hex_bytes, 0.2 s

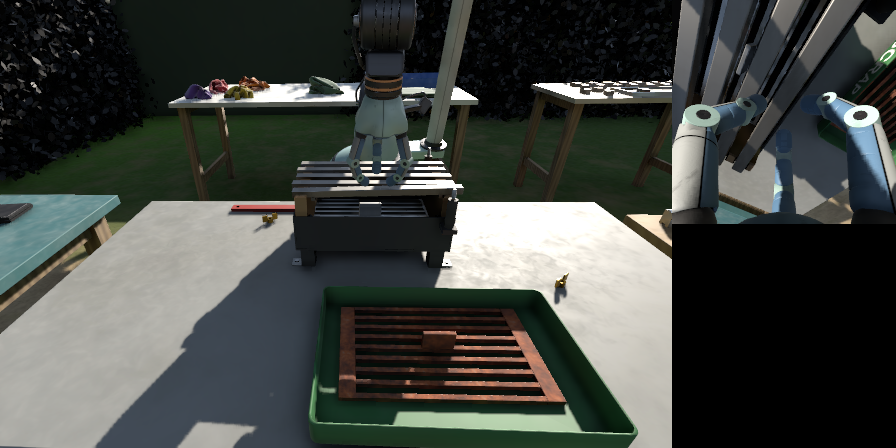R 74 245 606, 0 99 14, -5 14 -99, 38, tips 0 -27 147, 23 13 146, -23 13 147. Base. Camera 451, -1 50 87, 100 2 0

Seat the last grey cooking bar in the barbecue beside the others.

7F782187E800800800BB3800800800800800800800800800800800800
